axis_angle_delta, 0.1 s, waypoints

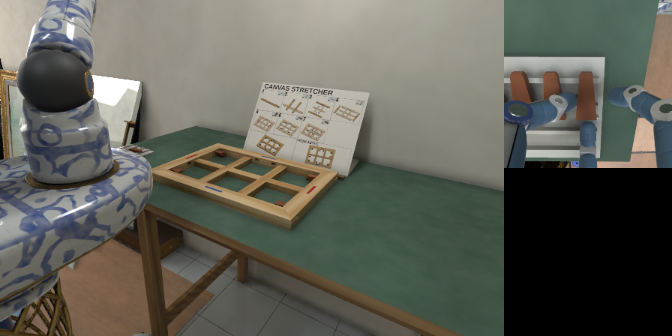R 299 373 29, 1 -3 -100, -87 49 -2, 36, tips 0 -21 147, 28 16 147, -21 12 147. Base. Camera -218 -581 404, 79 49 -38, 54 -84 3

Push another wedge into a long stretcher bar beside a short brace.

position: -0.3 0.1 -0.4; rotation: 0.37 0.93 -0.06 0.5; gripper: 3.6; thumb: 0.0 0.0 0.0; index: 0.0 0.0 0.0; middle: 0.0 0.0 0.0
base: 0.0 0.0 0.1
